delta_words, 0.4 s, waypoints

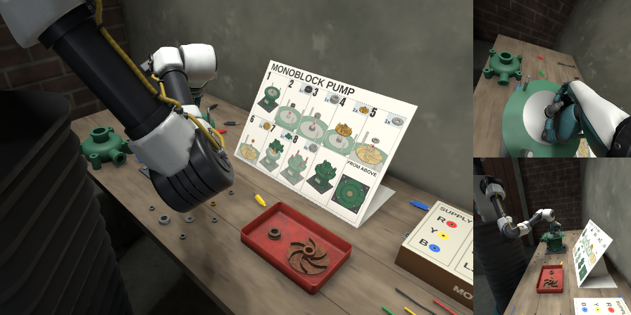R -156 432 796, -17 98 -4, -24 0 97, 23, tips 16 20 107, 17 73 108, 7 44 73, -10 40 64, -21 39 58. Base. Camera 592, -1 57 82, 100 1 0

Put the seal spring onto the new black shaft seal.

R left 4 up 65 near 6 ccw 4 open 1t500500500i500501500m500500500r500500501l500500502 B500500500
